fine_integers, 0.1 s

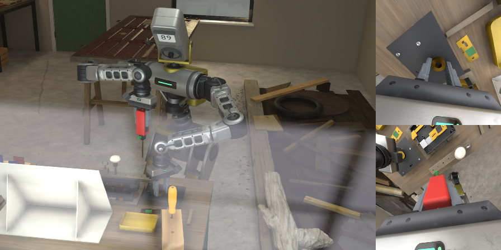R 328 40 270, 0 0 -100, 6 -100 0, 42. L 425 208 45, 0 0 -100, 94 -34 0, 34. Base. Camera 1733 1149 1027, -78 -49 -39, -55 84 3
32765,4013,27029,31389,962,-28,4188,42470,20780,4540,25668,18045,-37,3371,0,0,0

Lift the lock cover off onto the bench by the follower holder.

32739,3987,27176,31395,963,-24,3159,42374,20795,3040,25688,18068,-50,12,1,1,-1
